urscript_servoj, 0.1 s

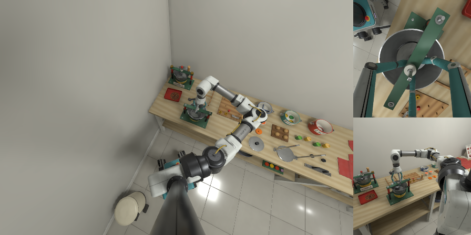R joints 72 72 -69 106 -95 96 -103, 444 -354 970, -2 -2 -100, 71 -70 0, 35, tips 0 -19 199, 23 13 200, -22 14 199. Torso joints 390. Camera 49 -30 1892, 38 -12 -92, -32 -95 0
servoj([1.2554, 1.2650, -1.2048, 1.8506, -1.6654, 1.6743, -1.8035])
rq_move(205)
set_thumb([0.000, -0.019, 0.199])
set_index([0.023, 0.013, 0.200])
set_middle([-0.022, 0.014, 0.199])
set_torso([0.390])

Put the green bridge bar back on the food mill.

servoj([1.2496, 1.2754, -1.2033, 1.8599, -1.6650, 1.6588, -1.8059])
rq_move(227)
set_thumb([0.000, -0.014, 0.198])
set_index([0.023, 0.009, 0.199])
set_middle([-0.023, 0.011, 0.198])
